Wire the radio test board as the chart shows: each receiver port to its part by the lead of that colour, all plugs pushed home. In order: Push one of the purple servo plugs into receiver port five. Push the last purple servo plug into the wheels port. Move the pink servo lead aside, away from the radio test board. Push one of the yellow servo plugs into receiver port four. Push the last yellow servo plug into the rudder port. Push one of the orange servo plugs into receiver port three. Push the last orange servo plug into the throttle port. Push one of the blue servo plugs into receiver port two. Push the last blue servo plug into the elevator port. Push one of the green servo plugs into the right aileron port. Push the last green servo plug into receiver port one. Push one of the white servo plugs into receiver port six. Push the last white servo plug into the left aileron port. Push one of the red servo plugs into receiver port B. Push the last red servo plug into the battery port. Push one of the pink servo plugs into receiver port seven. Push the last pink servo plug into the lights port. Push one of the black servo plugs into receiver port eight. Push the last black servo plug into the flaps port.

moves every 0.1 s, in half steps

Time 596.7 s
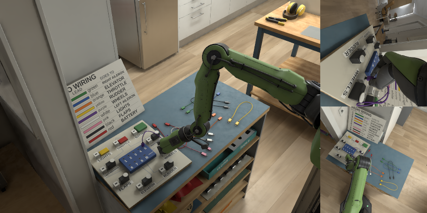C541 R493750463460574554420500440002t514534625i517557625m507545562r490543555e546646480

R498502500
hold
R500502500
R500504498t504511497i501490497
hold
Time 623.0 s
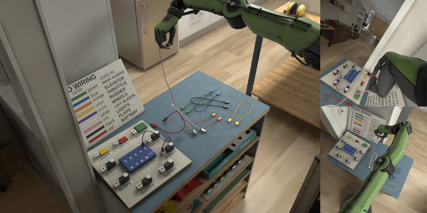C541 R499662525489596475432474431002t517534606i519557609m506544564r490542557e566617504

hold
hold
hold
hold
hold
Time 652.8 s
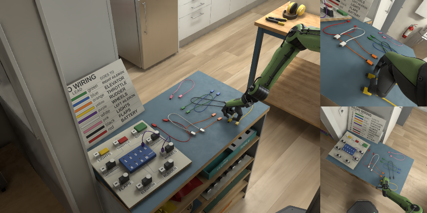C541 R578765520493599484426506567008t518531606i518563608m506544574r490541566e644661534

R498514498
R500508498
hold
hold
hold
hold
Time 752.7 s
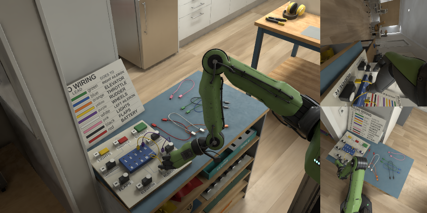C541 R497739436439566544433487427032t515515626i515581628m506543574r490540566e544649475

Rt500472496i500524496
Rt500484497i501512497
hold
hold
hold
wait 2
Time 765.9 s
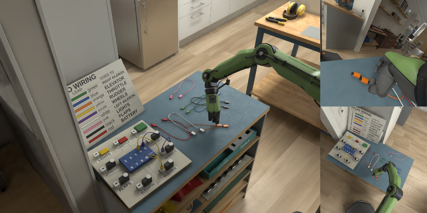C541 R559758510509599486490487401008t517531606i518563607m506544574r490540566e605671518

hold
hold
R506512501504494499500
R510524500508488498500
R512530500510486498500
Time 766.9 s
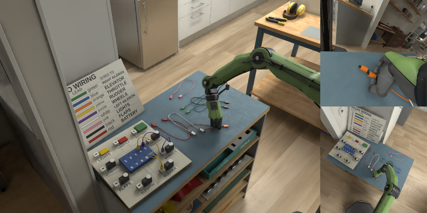C541 R561767511510599496500496400008t517531606i518563607m506544574r490540566e602673516

R500506500
R500502500
Rt500499500
R500502500
hold
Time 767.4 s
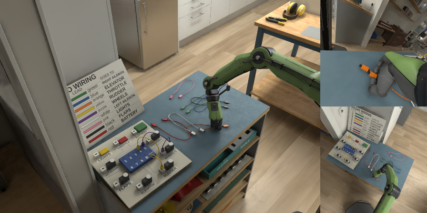C541 R561767511509600497499497400008t517531605i518563607m506544574r490540566e602672516

Rt500499501
Rt500503501i500496500
Rt500504501
Ri500496501
Ri500495500
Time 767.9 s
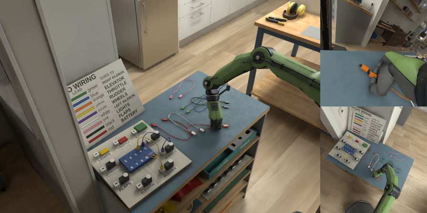C541 R561767511508600497499497400004t517533606i518560608m506544574r490540566e602672516

Rt500498500i501495500
R500496500498500498500i501494500
R500490502495498497500t500498500i501494500
R500480502493498495500i500494499
R498470500493498495500t500502500i500497498
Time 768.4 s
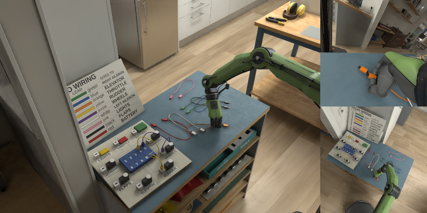C541 R561764511511599494500494400004t517531607i518556610m506544574r490540566e602673516

R500462498493498495500t501505498i501495496m500500498r500500498
R500464500493498495500t501506498i502494496m500500497r500500497
R502476500495500495500i501494496m500500497
Rt500505497i501493496m500500497r500500497
Rm500500497r500500497
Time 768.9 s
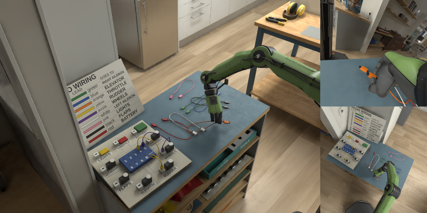C541 R561758511514598490500490401003t518533607i518557609m506544570r490540562e602671516

Rm500500497
Rm500500497r500500497
hold
Rm500500497r500501498
Rm500500497r500501498
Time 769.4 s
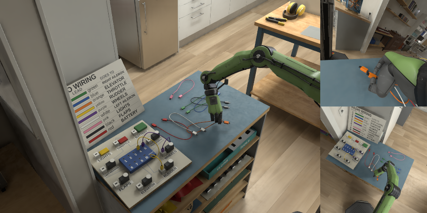C541 R561758511514598490500490401003t518533607i518557609m506544567r490540559e602671516

hold
Rm500501498r500501499
hold
hold
hold
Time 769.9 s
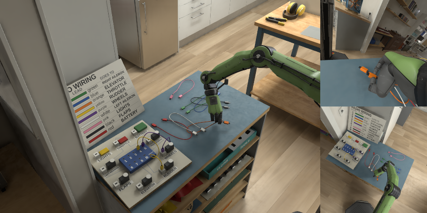C541 R561759511514598490500490401003t518533607i518557609m506545563r490542557e602671516

hold
hold
hold
R510500510496498499500
R525500522493498497500
R544504538491498494500
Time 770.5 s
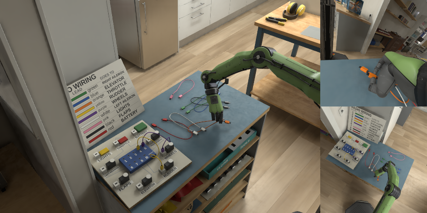C541 R564759513515598488501487401003t518533607i518557609m506545563r490542557e603673517

R558502548489500494500
R570506558487502496500
R575508561486506501500
R570510556489508504500
R560512547491508506500
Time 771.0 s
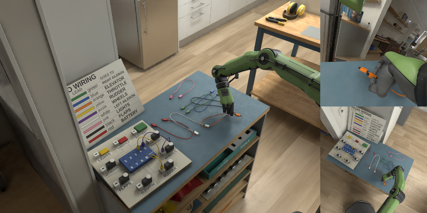C541 R580760526515596476497476403003t518533607i518557609m506545563r490542557e613680524

R546510538495508505500
R534510528497506505500
R520512519499506504500
R510518510501504504500
R505518503503504504500
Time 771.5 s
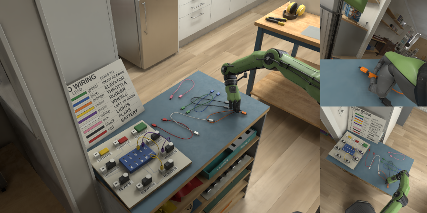C541 R588764533509596473493473404003t518533607i518557609m506545563r490542557e621683527

R502516502503502504500
hold
hold
hold
R500500500500500500500
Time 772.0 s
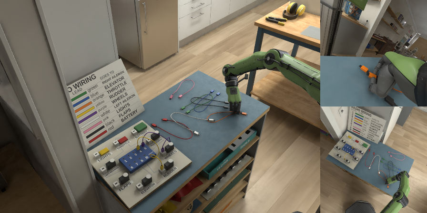C541 R589766533507596474492475404003t518533607i518557609m506545563r490542557e621684528

hold
R500500500
Rr500501500
Rt500502498i501496497m500499503r500500502
Rt500498501i500503498m500500506r500499505
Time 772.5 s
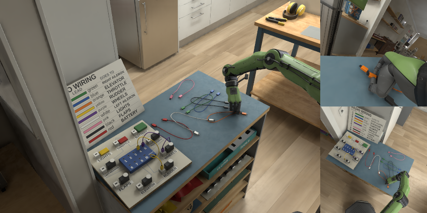C541 R589766533507596474492475404003t518533607i518557609m506544565r490542558e621684528

R500500500t500496500i499507498m500498508r500497507
Rt500495501i499507499m500499507r500498507
Ri499506500m500500505
Rt500496500i500502500m500500502
Rm500500501
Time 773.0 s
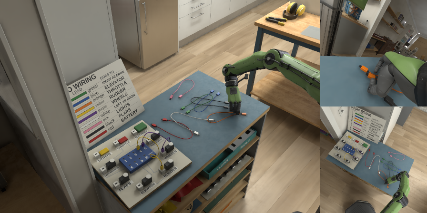C541 R588766533507596475493475403010t518530606i517566608m507543574r490540566e621684528

hold
R502496500498500498500
R500490500496500499500t499497501
R498482500493498497500
R496474499493498497500t500501500
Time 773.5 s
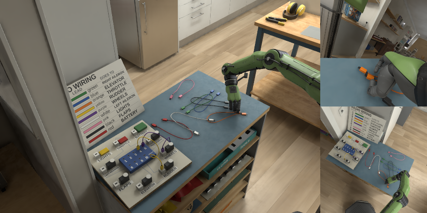C541 R588763533509596472493472404013t517527607i518565608m507543574r490540566e621684528

R489466498495498497500
R485464499t500502500
R490478500498500498500
R496492499
hold
hold
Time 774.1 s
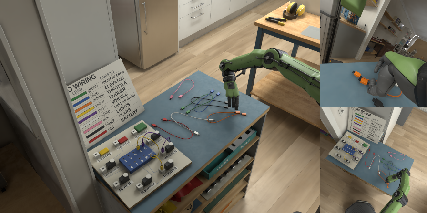C541 R586758533510595470493470405011t517529607i518565608m507543574r490540566e619683527

hold
hold
R502500500
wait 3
B500500496
B500500485
R500500500 B500500469
R502500502 B500500452
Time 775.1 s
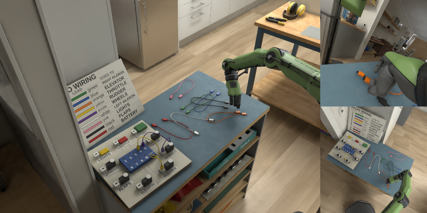C541 R590758537509595469489470405010t517529607i518565608m507543574r490540566e624683529

R505500503 B500500439
B500500431
B500500427
B500500426
R500500500 B500500430
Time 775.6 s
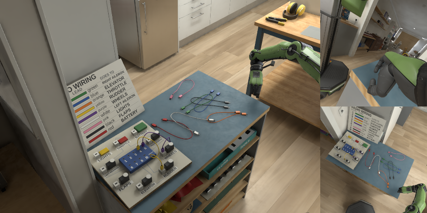C541 R623758556501595468467470410010t517529607i518565608m507543574r490540566e653683541

B500500439
B501500451
R498498498 B501500466
B500500482
R496500499
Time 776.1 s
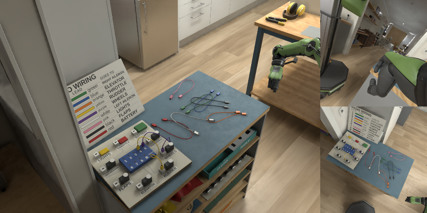C541 R646758564496595468453470417010t517529607i518565608m507543574r490540566e674683545

R496500499
hold
hold
hold
hold
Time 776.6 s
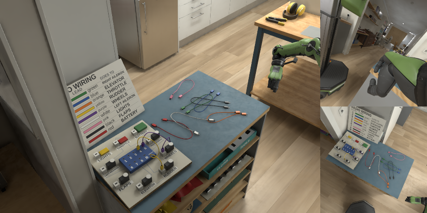C541 R645758564496595468453470417010t517529607i518565608m507543574r490540566e673683545

R477500484498498500500
R451500469496496499500t500502499i500497499m500500499r500501499
R430500453496492499500t500502500i500498500m500500501r500501500
R420500446500488498500t500502499i500498499m500501500
R413500441504488497500t500501500i500500501m500500501r500500501
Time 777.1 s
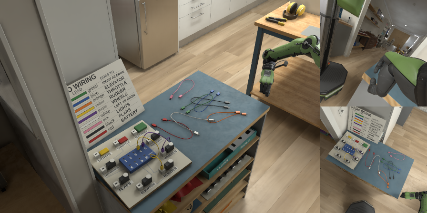C541 R631758554500594467459469414008t517531606i518563607m507543574r490541566e667679544

R413500441506488497500i500498499m499500500r500499500
R413498441510490498500t500499500i500500501m500500501
R413498441513490502500t500499500
R413500441517490503500
R415500441521492502500
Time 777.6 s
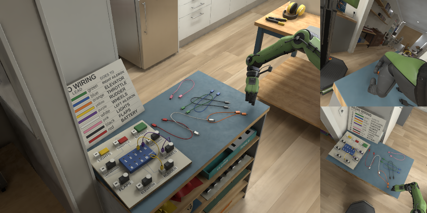C541 R608758540504597478467480408008t517530606i518563608m507543575r490540566e654670542

R422500446521494502500
R432498452521496504500
R446498464517500505500
R458500473515502505500
R477500486
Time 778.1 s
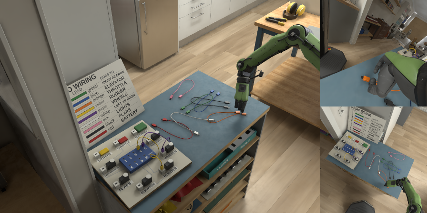C541 R594758531502600494469495405008t517530606i518563608m507543575r490540566e643661537

hold
R500500500
hold
hold
hold
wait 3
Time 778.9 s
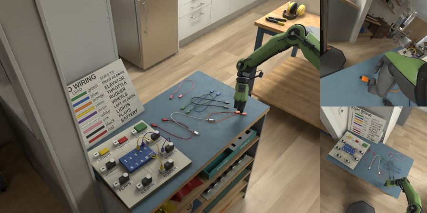C541 R593758530501600494469495405008t517530606i518563608m507543575r490540566e643661537

R504512501503494504500
R510524500505490505500
R514528497505488507500
R511528496505490505500
R506524497507494505500
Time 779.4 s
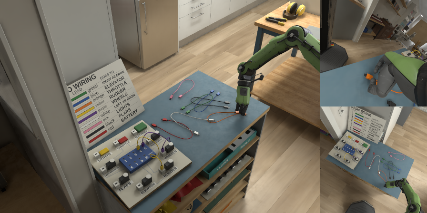C541 R595763530497600497476497403008t517530606i518563608m507543575r490540566e643662537

R502520498507498503500
R500516500506502501500
R500512500504502501500
R500506500
hold
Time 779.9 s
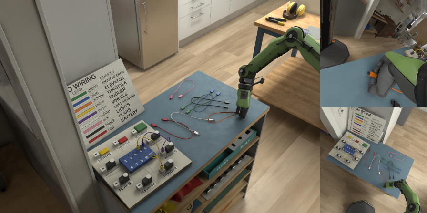C541 R596767530496600502476501403008t517530606i518563608m507543575r490540566e642663537

hold
Rt500504500i500495500
R500502500
Rt500504500
Rt500501500i500495500
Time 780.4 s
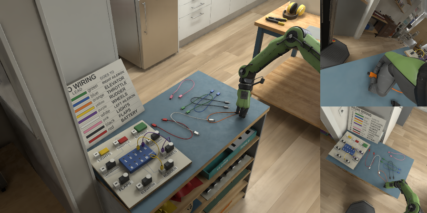C541 R596767530496600502476501403003t517533606i518559608m507543575r490540566e642663537

Rt500500499i500498499m500500499
Rt501502498i501496498m500500497r500501498
R500500502i501497498r500500497
R500492500498500498500t501504499i501496499m500500497r500500497
R500482500494498499500t500503499m500500497r500500497
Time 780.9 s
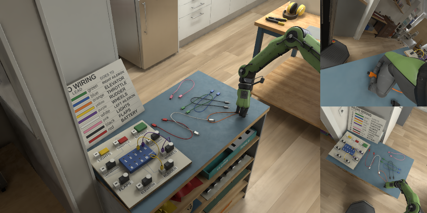C541 R596766530496600501476500403002t518534606i519558608m507544571r490540563e642663537

R498472500491498498500m500500497r500500497
R500468500489498498500t500504499i501495498m500500497r500500497
R500464500487498496500
R500470500489498498500m500500497r500501497
R500482500
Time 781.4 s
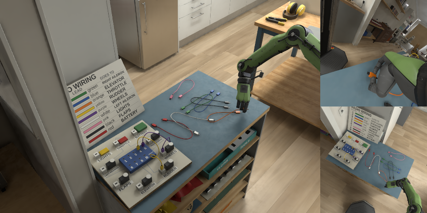C541 R596758530498600492478491403002t518534606i519558608m507544567r490541558e643662538

Rm500500497
R500500500i500495497m500501498r500501499
hold
hold
hold
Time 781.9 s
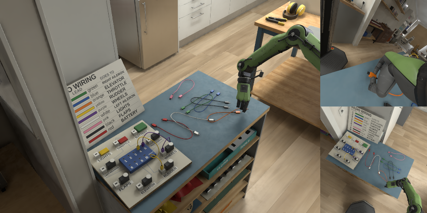C541 R596758530498600491478491403002t518534606i518558608m507545564r490542557e644662538

R491480498498500498500
R483456495496500499500
R473432495492502500500
R468418494492506500500
R462408493492512502500
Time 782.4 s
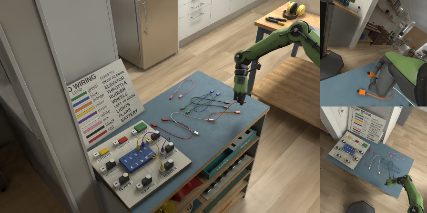C541 R591746529498599487476487404002t518534606i518558608m507545564r490542557e644657537

R457406490494516503500
R455406488500514502500
R451408487507510503500
R444410484513508502500
R442412483518510500500
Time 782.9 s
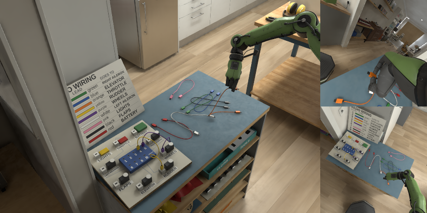C541 R577720526495600492465491407002t518534606i518558608m507545564r490542557e645645532

R442412485518518499500
R444414484516526501500
R451416487511532502500
R457416490505534505500
R464412493502536508500
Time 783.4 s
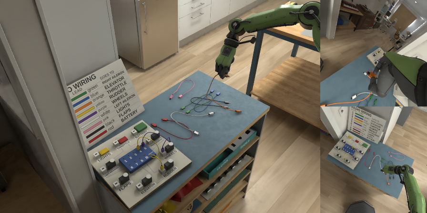C541 R563698524494600503443499418002t518534606i518558608m507545564r490542557e642631523

R468406492498534511500
R474400493496532513500
R480398494496528513500
R483396495496526513500
R485398495496526513500
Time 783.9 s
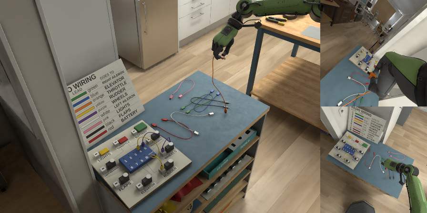C541 R558675522485599504425491434002t518534606i518558608m507545564r490542557e649621517

R487406494498524513500
R489422494498520511500
R493452497
hold
R498500500500500500500
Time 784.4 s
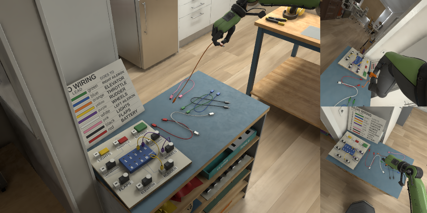C541 R555658521479598505418485445002t518534606i518558608m507545564r490542557e652616513

hold
hold
hold
hold
hold
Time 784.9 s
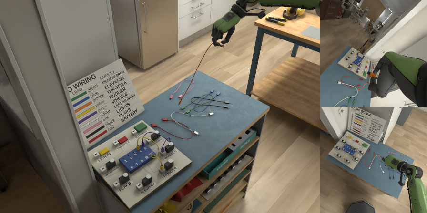C541 R555659521479598505418485445002t518534606i518558608m507545564r490542557e652616513

hold
hold
hold
hold
hold
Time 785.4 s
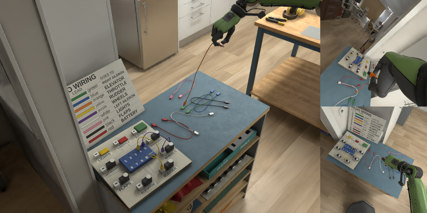C541 R555659521479598505418485445002t518534606i518558608m507545564r490542557e652616513

Rt499503499m500500499r500501500
hold
hold
hold
hold
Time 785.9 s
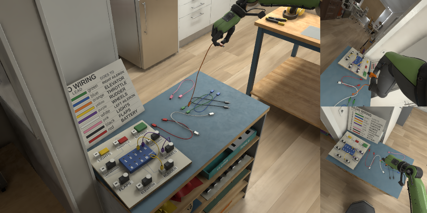C541 R555659521479598505418485445003t517534606i518558608m507545563r490543557e652616513

hold
hold
hold
hold
hold
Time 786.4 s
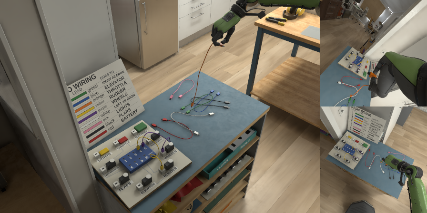C541 R555659521479598505418485445003t517534606i518558608m507545563r490543557e652616513

R518498509496494501500
R536498517490488500500
R547500523492482502500
R548500525495476505500
R552500527494474509500
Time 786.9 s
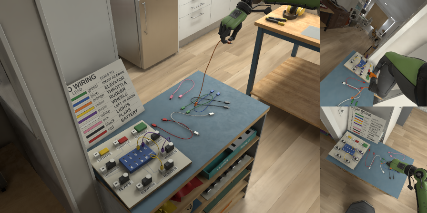C541 R564658526476597496427480435003t517534606i518558608m507545563r490543557e657620519

R558500527488476511500
R563500531480478512500
R568500534474482513500
R570502535472484512500
R572502537471484508500
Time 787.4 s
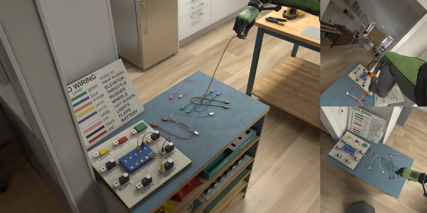C541 R579658533468591475441460429003t517534606i518558608m507545563r490543557e669634532

R570500535472486503500
R565500530476488501500
R542502518485492499500
hold
hold
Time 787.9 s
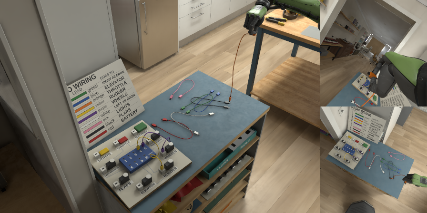C541 R592658539469585457449447432003t517534606i518558608m507545563r490543557e673645538

hold
hold
hold
R502498500
hold
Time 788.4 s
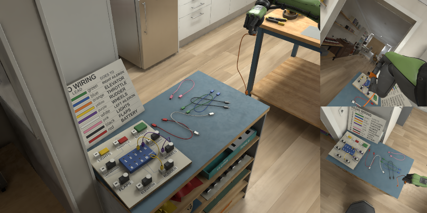C541 R592658538470585457448448432003t517534606i518558608m507545563r490543557e673645537

R500498498500500500500
hold
hold
hold
hold
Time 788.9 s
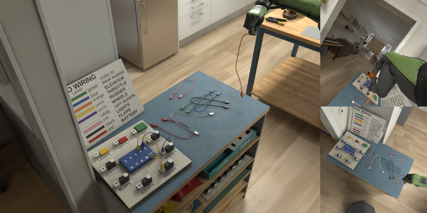C541 R591658538470585457448448432003t517534606i518558608m507545563r490543557e673644537

hold
B500500501
B500500509
B500500524
B500500540
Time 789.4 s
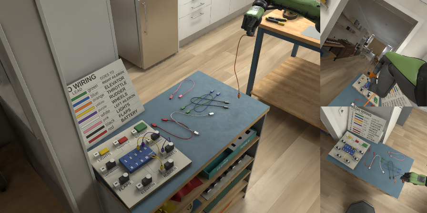C541 R587658534471585456451448430003t517534606i518558608m507545563r490543557e670645537

R495500495 B500500553
B500500564
R499500496 B500500572
B500500576
B500500577
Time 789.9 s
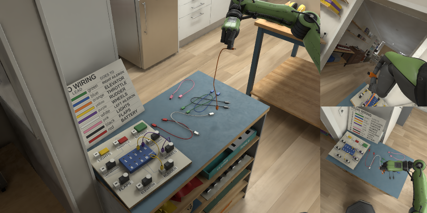C541 R561658507483585451469448420003t517534606i518558608m507545563r490543557e643644530

R500500498 B500500575
B500500569
B500500560
B500500549
R502498502 B500500536
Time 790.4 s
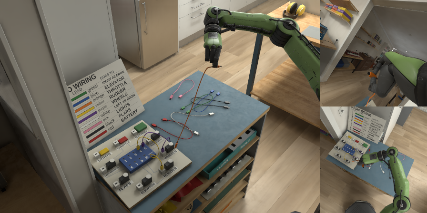C541 R544658477494585448487448416003t517534606i518558608m507545563r490543557e617644517

B500500520
R501498504
hold
hold
hold
